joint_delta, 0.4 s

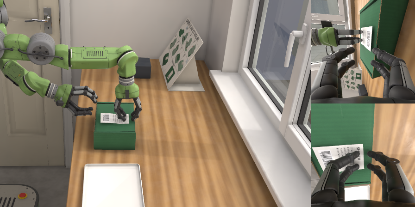R joints -6 31 42 17 31 -103 38, 661 -139 95, 8 0 -100, 100 1 8, 17, tips 19 -15 146, 18 18 146, -18 18 147, -18 -18 146. L joints -57 -9 22 81 -45 -70 92, 512 -104 124, 94 -2 -33, -33 1 -94, 41, tips 18 29 146, 18 -28 147, -18 -28 147, -18 28 147. Torso joints 759. Base. Camera 607 -1648 954, 9 88 -47, 100 -7 7

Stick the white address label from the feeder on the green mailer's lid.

R499424561525507484504506t500494501i500500500m500500500r500494503 L538339525646513517468518t500509500i500491500m500491500r500509500 B500500500
